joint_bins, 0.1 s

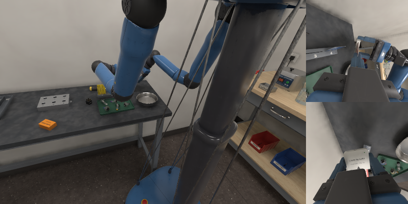R joints -6 9 98 17 -76 98, 593 -99 125, 47 33 -82, -88 10 -47, 69. L joints -3 19 78 62 -83 -21, 582 -3 166, 14 -88 -45, -46 -46 76, 0. Torso joints 786. Base. Camera -306 490 608, 63 -55 -54, -61 -79 8

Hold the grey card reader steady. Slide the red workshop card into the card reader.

128 128 128 128 128 128 161 128 128 128 128 128 128 1 128 128 128 128
